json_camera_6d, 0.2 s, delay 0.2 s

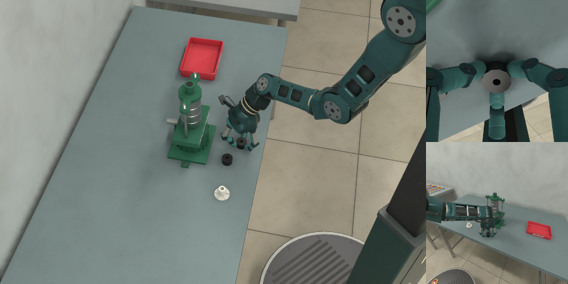R 88 0 1697, 0 61 80, 98 -17 13, 29, tips 0 -23 151, 19 11 152, -20 11 152. Base. Camera 1363, 0 -61 -79
{"arm": {"position": [0.088, 0.000, 1.697], "rotation": [-0.215, -0.777, 0.591, 0.977, -0.169, 0.133], "gripper": 0.029, "thumb": [0.000, -0.023, 0.151], "index": [0.019, 0.011, 0.152], "middle": [-0.020, 0.011, 0.152]}, "base": [0.000, 0.000, 0.000]}

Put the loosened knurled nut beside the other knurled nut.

{"arm": {"position": [0.088, 0.000, 1.698], "rotation": [-0.217, -0.776, 0.593, 0.976, -0.170, 0.134], "gripper": 0.045, "thumb": [0.000, -0.031, 0.152], "index": [0.026, 0.015, 0.152], "middle": [-0.026, 0.015, 0.152]}, "base": [0.000, 0.000, 0.000]}
